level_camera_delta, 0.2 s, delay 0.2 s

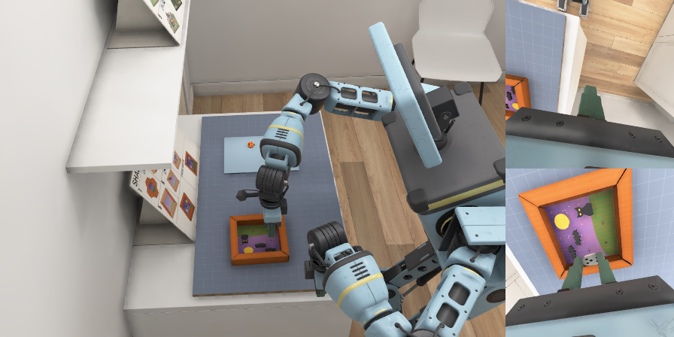R 24 1210 989, 0 100 0, -7 0 100, 27. L 143 1144 730, -1 100 0, 4 0 -100, 0. Base. Camera 1279, -2 70 72, 100 2 0

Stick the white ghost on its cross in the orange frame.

R500532499499501500496 L500500500 B500500500
